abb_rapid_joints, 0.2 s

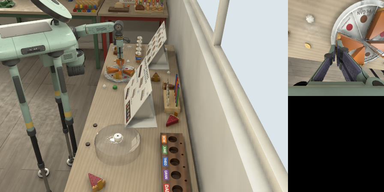R joints -82 103 76 109 73 98 -10, 635 193 110, 1 0 -100, -34 -94 0, 2. Torso joints 600. Base. Camera -129 -1572 1045, 40 72 -57, 88 -48 2
MoveAbsJ [-81.9,103.5,75.9,108.7,72.8,98.3,-10.0], vmax, fine, tool0;
g_MoveTo 1.7;
Set_torso [600.3];
Set_base [0.0,0.0,0.0];

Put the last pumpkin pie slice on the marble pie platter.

MoveAbsJ [-82.3,103.0,76.3,109.3,73.1,98.2,-9.8], vmax, fine, tool0;
g_MoveTo 0.0;
Set_base [0.1,-0.1,0.0];
